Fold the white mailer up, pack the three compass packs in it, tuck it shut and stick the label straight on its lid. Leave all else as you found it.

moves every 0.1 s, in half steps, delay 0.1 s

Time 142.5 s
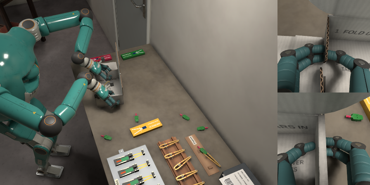C546 R470743462566575495515480403010t500475634i512503630m488501628e407700395 L456742515572569509515497401000t500510629i512495630m488495632e419680582

Rt500501499i500499499
Rt500501498
Rt500502497
Rt500502496m500499499
hold
hold
Ri500498499
hold
hold
hold
hold
hold
hold
hold
Ri500497499
hold
hold
Rm500498499
hold
hold
hold
hold
hold
Rt500502499
hold
hold
hold
Ri500497498
hold
hold
hold
hold
hold
Rm500499499
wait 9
Ri500498498
hold
hold
hold
hold
Ri500497499
hold
Rt500502499
hold
hold
hold
hold
hold
Rt500503499m500498499
hold
R504538499 Lm500516488
R504542499t500502499e491536503
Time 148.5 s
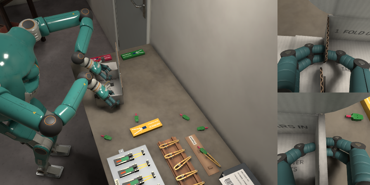C546 R470743462566575495515480403008t500477630i512503630m488500628e407700395 L456742515572569509515497401000t500510629i512495630m488495632e419680582

R504544499e488544505
R504546499e488544505
hold
R504504499500500500500t500503498i500494498m500496499 L504504499
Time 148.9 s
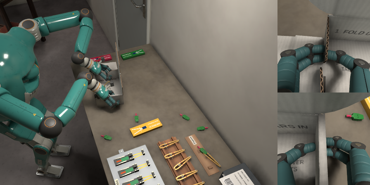C546 R470743462565575495515480403008t500477630i512503630m488500628e407704395 L456742515572568509515497401000t500510629i512495630m488495632e419680582

Rt500510489i500492498m500495499
Rt500512487i500492498m500494499 L504504501
Rt500512487i500493498
Rt500513488i500493498m500495498
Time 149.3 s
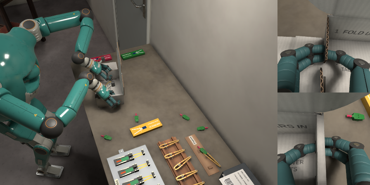C546 R471743462564576495516480403005t500477626i512501630m488498629e407704395 L456742515572568509515498401000t500510629i512495630m488495631e419679582

Rt500514488i500492497
R501506503497500495500
R501510503497500491500t500497505i500493496m500496498
R501516503498500487500t500502504i500489493m500491495
R501522503498498487500t500508500i500485489m500488491
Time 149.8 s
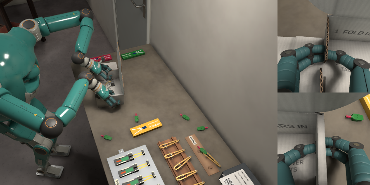C546 R471743462566574494515479403005t500476628i512500630m488498629e406704395 L456742515573568509515498401000t500510629i512495630m488495631e419679582

R499526504499498489500t500510498i500487490m500489492
R499528504t500512495i500486490
R501530504499498489500t500514493i500489493m500492495
Rt500510495i500492495m500494497
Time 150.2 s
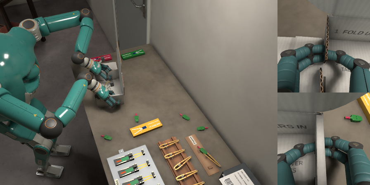C546 R471743462567574494515479403005t500476629i512500630m488497628e406705395 L456742515573568509515498401000t500510629i512495630m488495631e419679582

Rt500506497i500494497m500497499
Rt500503498i500496498m500498500
Rt500501499i500497498m500499500 Li500515490
Ri500497499m500500501
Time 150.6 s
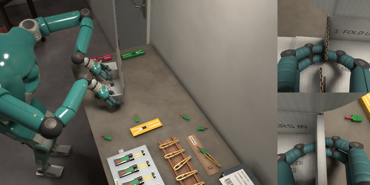C546 R471743462567574495515479403006t500477628i512501630m488498629e406705395 L456742515573568509515498401000t500510629i512495630m488495631e419680582

Rt500499500i500498499
Rt500499501i500498500m500500501
Rt500499501
Rt500499501m500501501
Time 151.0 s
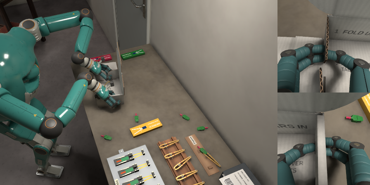C546 R471743462567574494515479404007t500475629i512501630m488499629e406705395 L456742515573568509515498401000t500510629i512495630m488495631e419680582

hold
Rt500499500i500498500
R499528502t500504498i500495498m500497499
R499526502t500507497i500492496m500494497e494510498
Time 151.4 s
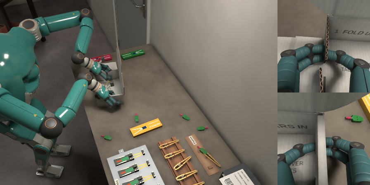C546 R471743462568574495515479404008t500475629i512501630m488499629e406705395 L456742515573568509515498401000t500510629i512495630m488495631e419680582

R499516502499500491500t500507499i500498498m500500499
R497506503500500494500t500504501i500509500m500511501
R491500508503502503500i500516501m500519502
R487500508507502513500i500515500m500517501 L504506501499500502500
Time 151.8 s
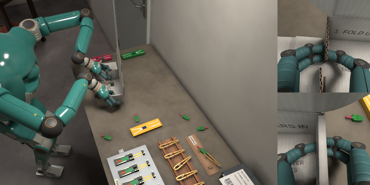C546 R470743463565576495516480403011t500479629i512508630m488507630e407704396 L456742515573568509515498401000t500510629i512495630m488495631e419679582

R482502505513504525500t500502500i500512500
R475508500516504536500i500505500
R477508499516504536500e500494494 L502506501
R481506500512504529500
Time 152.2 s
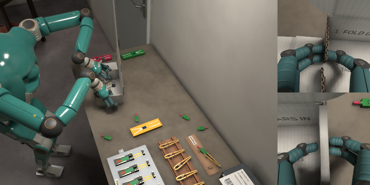C546 R464745464543590503515496401020t500481629i512518630m488518631e407703395 L456742515572568509515498401000t500510629i512495630m488495631e419679582

R490502499507502517500
R497502501
hold
R500502500
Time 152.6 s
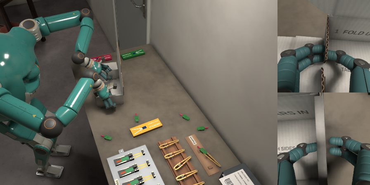C546 R463745464538592505515499401020t500481629i512518630m488518631e407703395 L456742515572569509515498401000t500510629i512495630m488495631e419679582

Rt500506500i500496500m500496500 Lt500487491i500512492m500512492
Ri500495500m500495500 Lt500495498i500504498m500504498
R499500497499502502500t500506500i500495500m500495500 L502504501t500501500i500499500m500499500
Rt500504500i500495500m500495500 L502502501t500502500i500498500m500498500
Rt500498500i500495500m500495500 L502500501t500504499i500496500m500497499
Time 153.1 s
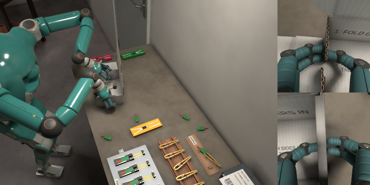C546 R463745463538592505514499401010t500486630i512514630m488513631e407703395 L456742515572569509515497401000t500511630i512495630m488494632e419679582

Ri500495500m500495500 L502498501t500504499i500495500m500496499
Rt500502498i500498499m500498499 L502490501499500502500t500513500i500486501m500485499
Rt500511493i500494496m500494496 L497466501497502516500t500518502i500481501m500481500
Rt500518489i500490493m500490493 L493444502494502532500t500513502i500483501m500483500
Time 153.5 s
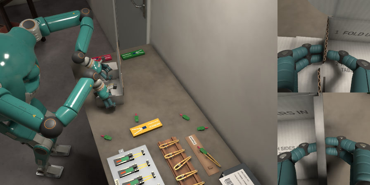C546 R463745463538593505514499401007t500485629i512510630m488510631e407703395 L456740515570571509515498401016t500519629i512486630m488486631e418676583

Rt500517488i500488492m500488492 L490432505485504541500i500489500
Rt500517489i500487492m500487492 L488432511476506545500
R500504500m500486492 L487442529470506543500
R500506500 L482460551470506537500t500500499
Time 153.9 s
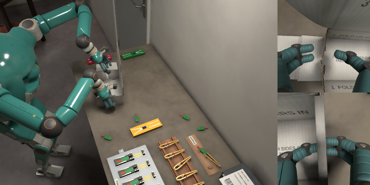C546 R463745463538593505514499401004t500489628i512510630m488510630e407703395 L453726517546589496512489401040t500529631i512473631m488472631e409665595

L481488574476506524500
L480510590481504513500
L480520598484504510500
L479520600487504508500
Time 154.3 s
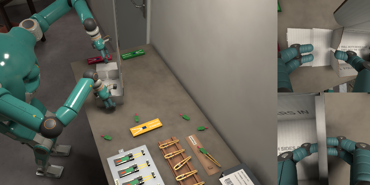C546 R463745463538592505514499401004t500489628i512510630m488510630e407703395 L449724533530593478512474404040t500529630i512472631m488472631e389662611

L479520600487504508500
R500504500502500501500 L480522598487504508500
R501504498512500502500 L483530595489502509500
R501504496522500505500 L484542583489502507500
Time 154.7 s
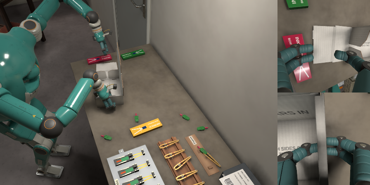C546 R463745463538592506514501401004t500489628i512510630m488510630e406704394 L445729555524592468512464407040t500529630i512472631m488472631e371659618

R502504494527500506500 L488554557
R502504494528500505500 L494558532
R500506494528500505500 L498538512
R500506494526500504500 L501514498
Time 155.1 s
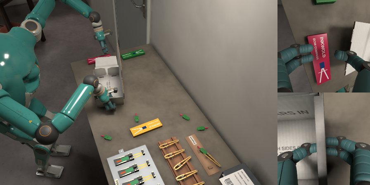C546 R463745463535591524514521403004t500489628i512510630m488510630e401708387 L444740566521591464512461409040t500529630i512472631m488472631e369659619

R499506496516500503500 L505502477500500500500
R501506498504500501500 L506498460498500499500
R499506502485500500500 L508494461495498496500
R498504506472500495500 L506490466490496491500
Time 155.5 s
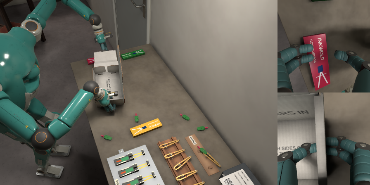C546 R463745462534589531514528405004t500489628i512510630m488510630e400709386 L444740560522590463512460409040t500529630i512472631m488472631e371661619

R498504508464500495500e532472537 L505490470485496487500
R498504508462500494500e534470546 L506490468481494486500
R498504506458500493500e532474552 L506490462478494485500
R499504504456500493500 L504490461477494486500
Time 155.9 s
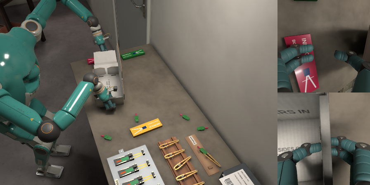C546 R463745463537592507514502401004t500489628i512511630m488510630e407703395 L446737553532583453512448416040t500529630i512472631m488472631e369660619

R499504502456500494500t500516490i500485490m500485490 L501494475486496491500
R500504500456500494500 L500498492495498496500
R500504500456498493500
R500504500460498494500
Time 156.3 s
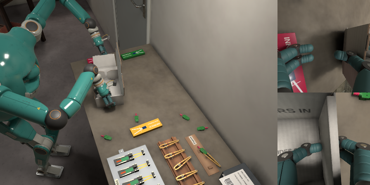C546 R463745463541588478513470405006t500489628i512513631m488511631e412699408 L446736548537576447511440421040t500529630i512472631m488472631e369660619

R498504499474500496500t500515492i500481488
hold
Ri500479486m500482487
hold
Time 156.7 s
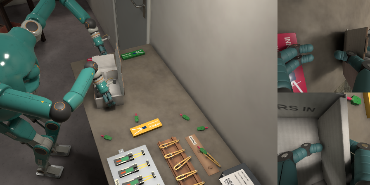C546 R463745462543584466512458410007t500489627i512514633m488512632e413698412 L446736548537576447511440421040t500529630i512472631m488472631e368660619

L502498494
Rt500514494 L500492475495496496500
R500504500 L498486453490490491500
L497482442490488491500
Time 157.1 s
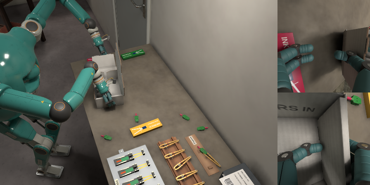C546 R463745462543584466512458410007t500489627i512514632m488512632e413698412 L446735545540574446512437423040t500529630i512472631m488472631e369660619

L498482439488490490500
L509486430488492490500
L519492420490492493500e559526485
Ri500479484m500482486 L523498426500492494500
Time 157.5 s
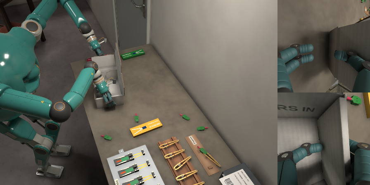C546 R463745462543584466512458410007t500489627i512514632m488512632e413698412 L447731528549566443513430430040t500529630i512472631m488472631e377664617

L523496432510494495500
Rt500513495 L525488434522494496500
L523478432534494498500
L520494443544494501500t500501500
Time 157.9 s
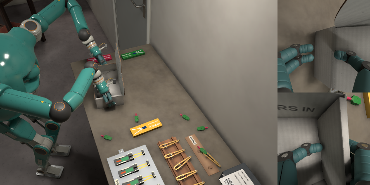C546 R463745462543584466512458410007t500489627i512514632m488512632e413698411 L451729515554570453513438422038t500527628i512472631m488472631e395670608

L515520459547494502500e600510414
R499504502504498501500e499496496 L511530478546496502500t500503502
R497504501511498504500 L510528495540496500500t500503502
R497504501515498505500t500513496i500479484 L508528500532496498500m500501499
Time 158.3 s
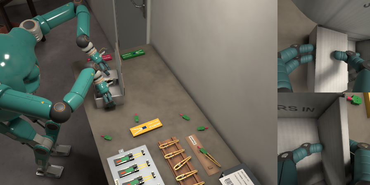C546 R463745462543585470513461409007t500489628i512514632m488512632e413698409 L454732508555581480515467407040t500529629i512472631m488471631e412671592

R499504502517498505500 L507534504530498499500
R499504502517498505500 L506534508532498499500m500501500
R499504502514498502500 L507536513536498499500t500500501m500501500
R499504502508500502500 L509530518542498499500t500500501
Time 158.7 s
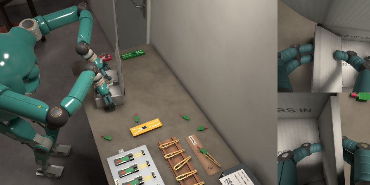C546 R463745462540590483514476404005t500489628i512512631m488511631e411700404 L455738509558582500516489402041t500530629i512472631m488472630e419673581

L510522522542500499500
L507512517528500498500t500499501
hold
Lt500498500
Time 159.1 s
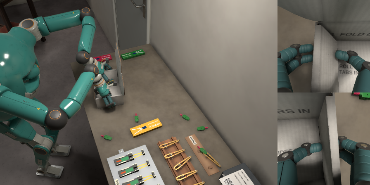C546 R463745463539591485514478403005t500489628i512512630m488511631e411700403 L457742513559578520516512402042t500531630i512472631m488472630e423674574

Lt500497500
Lt500498499i500504500m500504500
L501502504503500499500i500505500
Rt500513496m500482486 L504502508504500499500t500499499i500505500m500505501
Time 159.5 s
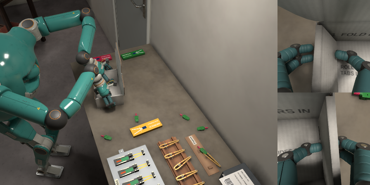C546 R463745463539591485514478403005t500489628i512512630m488511631e411700403 L457742513559578520517512402040t500530631i512474631m488474630e423675574

L504500508506500500500i500505500m500504500
L504500508507500498500i500505500m500505500
L504500508507500498500i500505500m500505500
L504500508504500499500i500505500m500505500
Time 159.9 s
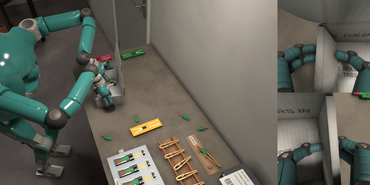C546 R463745463539591486514479403005t500488630i512511630m488510630e411700403 L458742515561576523517517403034t500531630i512479631m488479630e423674573

Rt500515492i500483488m500484488 L504500508504500499500i500505500m500505500
L503500509507500498500i500505500m500505500
R501504498496500499500t500516490i500484488m500485488 L503502509507500498500t500503501i500505500m500505500
R501504496 L503502509507500498500i500505500m500505500
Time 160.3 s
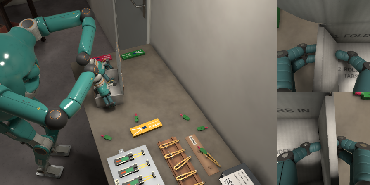C546 R463746463539591486514479403005t500487631i512510629m488509630e411700403 L458741516562574526516520403030t500532630i512485631m488485631e423674572

Li500505500m500505500
Li500505500m500505500
Lt500499501i500505500m500505500
Li500505500m500505500
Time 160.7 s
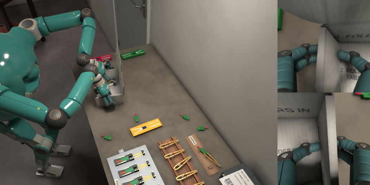C546 R463746463539591486514479403005t500487631i512510629m488509629e411700403 L459741517562573528517522404028t500536631i512490631m488490631e423674572

Li500500499m500505500
Lt500491498i500505496m500504497
Lt500482494i500510493m500508494
Rt500517490i500484489m500486489 Lt500476490i500515490m500511491
